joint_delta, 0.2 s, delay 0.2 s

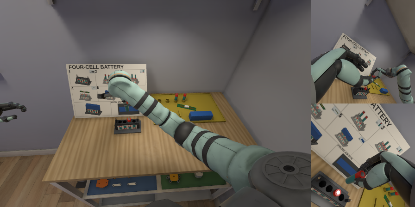R joints 51 14 -23 89 48 -129 99, 578 -121 168, 0 0 -100, 92 -38 0, 12, tips 12 26 104, 18 51 105, 4 49 105. L joints 37 42 -5 72 150 -84 40, 539 224 291, -34 -94 0, -94 34 0, 23, tips 13 -22 105, 18 -57 105, 4 -57 105. Torso joints 296. Base. Head -26 40. Camera 108 -36 609, 64 -34 -69, -44 -90 3

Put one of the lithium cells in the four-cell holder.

R518484428482512512557488t501509498i499493498m500498499 L500501500502499502501499t500500500i500500500m500500500 T499 B500500500 E501500
